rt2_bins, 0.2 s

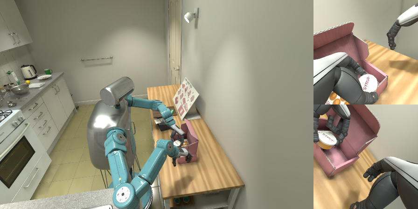R 440 -303 130, 0 0 -100, 97 25 0, 66, tips 15 6 124, 21 87 126, 4 87 125. L 452 -145 115, -25 -44 -86, -92 38 8, 23, tips 15 -20 124, 15 -71 125, 6 -45 63. Base. Camera 268 -893 911, 7 85 -52, 99 -13 -6

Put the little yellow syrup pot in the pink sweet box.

0 128 128 128 128 128 128 80 128 128 128 128 128 128 128 128 128 136 110 127 128 128 128 234 128 128 128 128 128 128 128 128 128 128 128 128
